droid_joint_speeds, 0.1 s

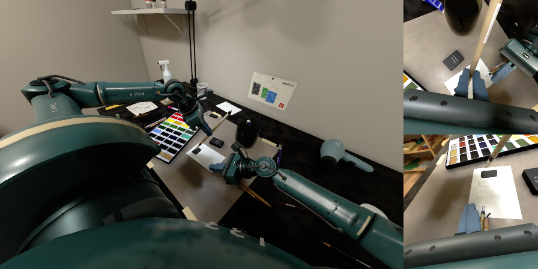R joints 68 -3 -98 75 -63 33 -57, 342 258 16, -27 80 -54, 95 32 0, 0. L joints 80 95 -84 123 -81 55 -18, 398 339 124, 40 -37 -84, -68 -73 0, 10. Torso joints 290. Base. Head 46 41. Camera 87 60 475, 52 54 -66, 72 -70 0

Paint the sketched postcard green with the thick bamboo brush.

[0.00, 0.00, 0.00, 0.00, 0.00, 0.00, 0.00, 1.00, 0.24, -0.39, 0.38, -0.16, 0.00, 0.51, 0.52, 1.00, 0.000, 0.000, 0.000, 0.00, 0.00, 0.00]
